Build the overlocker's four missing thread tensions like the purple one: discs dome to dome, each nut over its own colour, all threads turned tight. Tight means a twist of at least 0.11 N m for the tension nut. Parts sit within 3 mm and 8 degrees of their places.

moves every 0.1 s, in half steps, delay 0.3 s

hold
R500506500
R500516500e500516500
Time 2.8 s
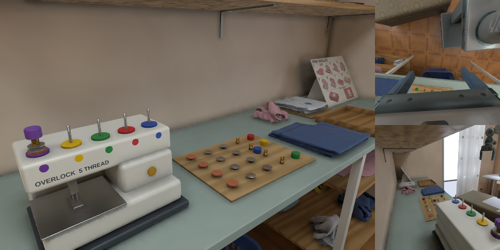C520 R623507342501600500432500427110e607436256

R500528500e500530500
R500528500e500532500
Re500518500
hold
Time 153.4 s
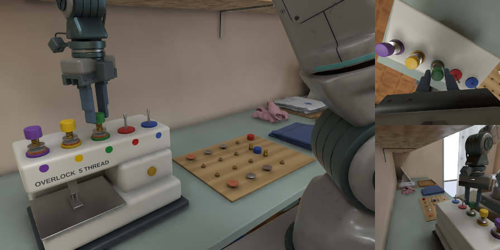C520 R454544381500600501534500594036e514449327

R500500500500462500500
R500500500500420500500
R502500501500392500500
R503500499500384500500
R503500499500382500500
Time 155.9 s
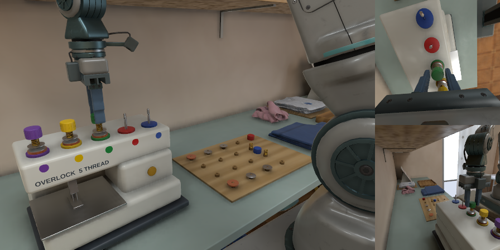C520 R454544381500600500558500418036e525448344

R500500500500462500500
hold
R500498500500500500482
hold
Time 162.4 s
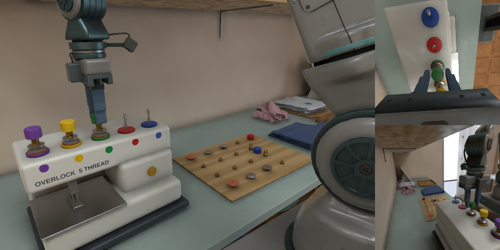C520 R454544381500600500566500425036e524447343

hold
R500500500500492500500
R500500500500500500482
hold
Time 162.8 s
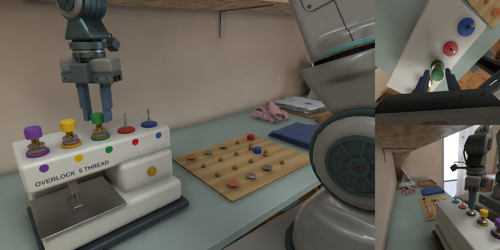C520 R454544381500600500598500481036e526448347

hold
hold
R502500501500504500500
R502500501500536500500
R500500500500580500500
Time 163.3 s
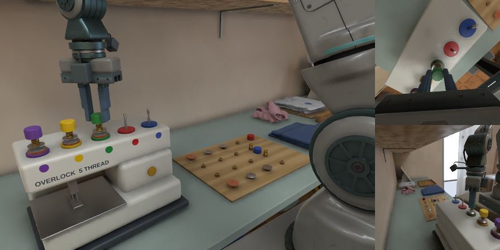C520 R454544381500600500598500482027e526448347

R500500500500608500500
R500500500500616500500
R500500500500616500500
R500500500500616500500
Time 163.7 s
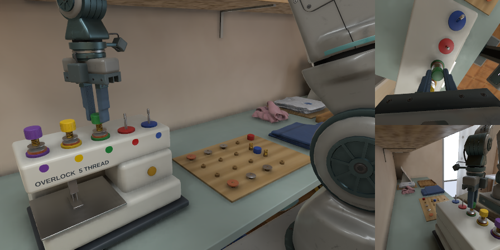C520 R454544381500600500586500449027e526448346

R500500500500616500500
R500500500498616499500
R500500500498616499500
R500500500498616499500
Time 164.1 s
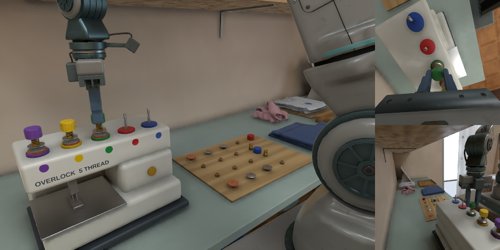C520 R454544381500600500522500403027e524447342

R500500500498616499500
R500500500498616499500
R500500500498616499500
R500500500498616499500
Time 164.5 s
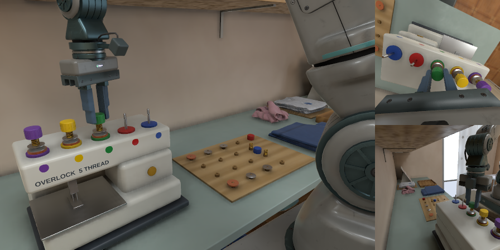C520 R454544381500600501445500417027e522447339

R500500500498618499500
R500500500498618499500
R500500500500616500500
R500500500500616500500e485502480
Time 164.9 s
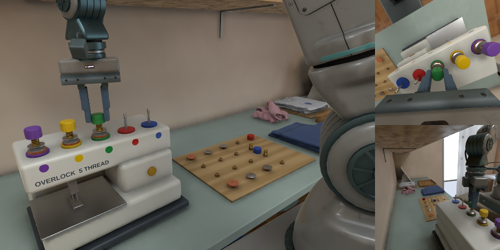C520 R454544381500600500400500493027e520447336

R502500501500616500500
R502500501500616500500
R502502501498616499500
R502502501498616499500
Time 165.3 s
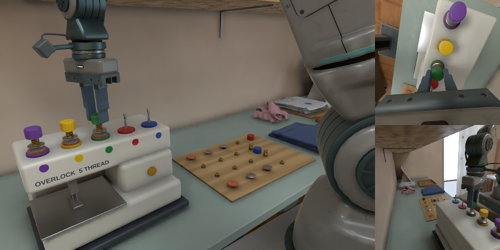C520 R454544381500600500420500560027e518448333

R500502500498616499500
R500502500498614499500
R500502500498580499500
R500502500498536499500
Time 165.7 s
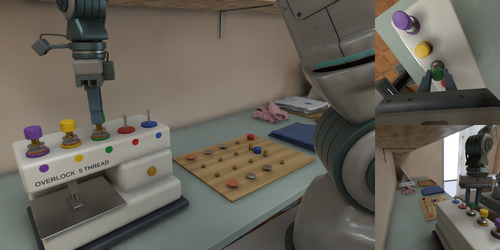C520 R454544381500600500498500600027e515448329

hold
hold
R500502500498500499510
hold
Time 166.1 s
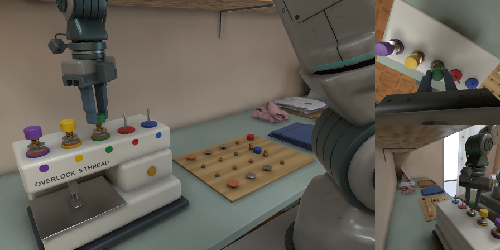C520 R454544381500600501533499594027e514449327

hold
hold
R502498501500496500500
R502498501500464500500
